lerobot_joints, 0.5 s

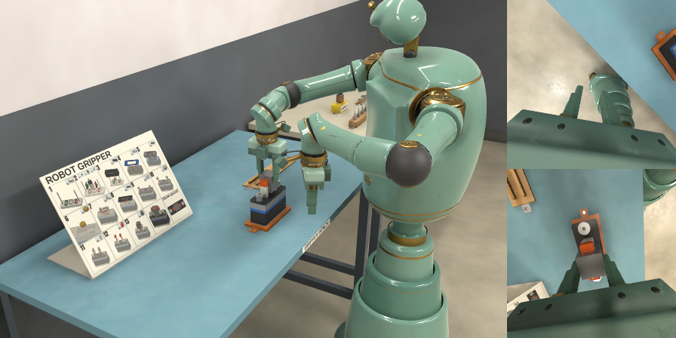R joints 79 14 -78 90 119 -126 65, 454 -31 149, -3 -5 -100, -80 60 0, 40. L joints 94 60 -92 127 121 -106 -86, 377 244 185, 1 0 -100, -11 -99 0, 32. Torso joints 380. Base. Camera 644 1450 845, -9 -91 -41, -99 10 -2
{"right_j1.pos": 78.6, "right_j2.pos": 13.6, "right_j3.pos": -78.0, "right_j4.pos": 89.7, "right_j5.pos": 119.2, "right_j6.pos": -126.0, "right_j7.pos": 64.8, "right_grip.pos": 37, "left_j1.pos": 93.8, "left_j2.pos": 59.7, "left_j3.pos": -91.9, "left_j4.pos": 126.5, "left_j5.pos": 121.0, "left_j6.pos": -106.4, "left_j7.pos": -85.8, "left_grip.pos": 29, "t1.pos": 379.6, "forward.pos": 0.0, "left.pos": 0.0, "turn_left.pos": 0.0}

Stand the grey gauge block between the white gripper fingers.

{"right_j1.pos": 75.8, "right_j2.pos": 13.3, "right_j3.pos": -76.8, "right_j4.pos": 89.3, "right_j5.pos": 116.5, "right_j6.pos": -126.4, "right_j7.pos": 64.2, "right_grip.pos": 27, "left_j1.pos": 93.6, "left_j2.pos": 59.7, "left_j3.pos": -92.0, "left_j4.pos": 126.5, "left_j5.pos": 120.7, "left_j6.pos": -106.3, "left_j7.pos": -85.9, "left_grip.pos": 29, "t1.pos": 380.8, "forward.pos": 0.0, "left.pos": 0.1, "turn_left.pos": 0.0}
